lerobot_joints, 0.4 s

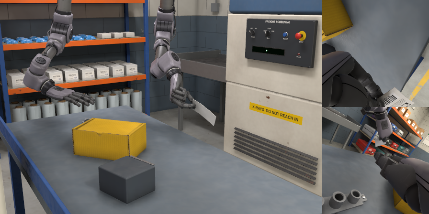R joints -15 13 88 73 -74 -93, 260 -172 79, -2 36 -93, 25 91 34, 29, tips 55 104 75, 30 143 97, 5 153 102, -20 145 98, -44 122 85. L joints -26 -7 91 -51 -26 -45, 330 322 136, 38 82 -43, -62 57 54, 0, tips 15 -41 124, 21 -51 126, 5 -52 124, -12 -43 57, -28 -40 52. Torso joints 704. Base. Camera 1759 307 505, -96 -7 -26, -8 100 -1
{"right_j1.pos": -14.9, "right_j2.pos": 12.8, "right_j3.pos": 87.7, "right_j4.pos": 73.1, "right_j5.pos": -73.9, "right_j6.pos": -93.0, "right_grip.pos": 31, "right_thumb_x.pos": 55.5, "right_thumb_y.pos": 103.7, "right_thumb_z.pos": 74.6, "right_index_x.pos": 30.3, "right_index_y.pos": 143.0, "right_index_z.pos": 96.6, "right_middle_x.pos": 5.0, "right_middle_y.pos": 153.0, "right_middle_z.pos": 101.8, "right_ring_x.pos": -20.1, "right_ring_y.pos": 144.7, "right_ring_z.pos": 97.7, "right_little_x.pos": -44.3, "right_little_y.pos": 121.9, "right_little_z.pos": 84.9, "left_j1.pos": -26.2, "left_j2.pos": -6.8, "left_j3.pos": 90.9, "left_j4.pos": -51.2, "left_j5.pos": -26.2, "left_j6.pos": -45.1, "left_grip.pos": 0, "left_thumb_x.pos": 14.7, "left_thumb_y.pos": -41.1, "left_thumb_z.pos": 124.4, "left_index_x.pos": 20.8, "left_index_y.pos": -51.3, "left_index_z.pos": 125.8, "left_middle_x.pos": 5.0, "left_middle_y.pos": -52.3, "left_middle_z.pos": 124.2, "left_ring_x.pos": -11.8, "left_ring_y.pos": -43.2, "left_ring_z.pos": 56.6, "left_little_x.pos": -27.7, "left_little_y.pos": -39.8, "left_little_z.pos": 51.6, "t1.pos": 704.3, "forward.pos": 0.0, "left.pos": 0.0, "turn_left.pos": 0.0}

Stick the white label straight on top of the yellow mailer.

{"right_j1.pos": -12.2, "right_j2.pos": 11.5, "right_j3.pos": 88.0, "right_j4.pos": 70.1, "right_j5.pos": -73.9, "right_j6.pos": -90.4, "right_grip.pos": 31, "right_thumb_x.pos": 55.4, "right_thumb_y.pos": 103.7, "right_thumb_z.pos": 74.6, "right_index_x.pos": 30.2, "right_index_y.pos": 143.6, "right_index_z.pos": 96.5, "right_middle_x.pos": 5.0, "right_middle_y.pos": 153.0, "right_middle_z.pos": 101.8, "right_ring_x.pos": -20.4, "right_ring_y.pos": 144.6, "right_ring_z.pos": 97.8, "right_little_x.pos": -44.6, "right_little_y.pos": 121.9, "right_little_z.pos": 84.8, "left_j1.pos": -16.7, "left_j2.pos": -7.8, "left_j3.pos": 93.2, "left_j4.pos": -35.9, "left_j5.pos": -44.8, "left_j6.pos": -33.0, "left_grip.pos": 0, "left_thumb_x.pos": 16.9, "left_thumb_y.pos": -56.1, "left_thumb_z.pos": 118.8, "left_index_x.pos": 19.8, "left_index_y.pos": -41.7, "left_index_z.pos": 122.1, "left_middle_x.pos": 5.0, "left_middle_y.pos": -48.9, "left_middle_z.pos": 122.3, "left_ring_x.pos": -11.7, "left_ring_y.pos": -43.2, "left_ring_z.pos": 56.5, "left_little_x.pos": -27.4, "left_little_y.pos": -39.9, "left_little_z.pos": 51.6, "t1.pos": 704.3, "forward.pos": 0.1, "left.pos": 0.1, "turn_left.pos": 0.0}
